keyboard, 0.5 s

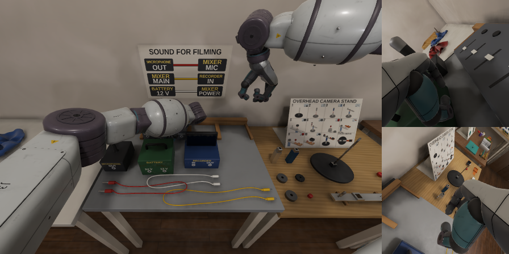R 236 305 520, -25 97 -2, 96 25 6, 10, tips 24 37 133, 26 80 136, 9 54 93. L -149 578 555, -26 95 -15, 96 26 -5, 10, tips 24 -36 133, 26 -80 135, 8 -54 93. Base. Head -18 40. Camera 638, 0 65 76, 100 0 0

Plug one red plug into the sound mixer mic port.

R> x1 L> a26 r100 s12 i1 q4 l1
